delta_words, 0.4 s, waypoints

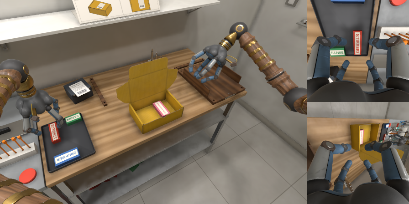R 251 563 756, -62 70 -35, -78 -50 37, 64, tips 0 -42 179, 42 0 179, 0 42 179, -42 0 178. L -465 656 498, 0 100 0, -26 0 -96, 96, tips 0 58 179, 58 0 179, 0 -58 179, -57 0 179. Base. Camera 1607, 2 72 70, 100 -3 0

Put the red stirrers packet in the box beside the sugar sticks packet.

R right 0 tipaway 0 open 1t500499500i500500500m500500500r500500500 L down 14 tipaway 0 close 10t500495500i495500500m500505500r506500500 B500500500
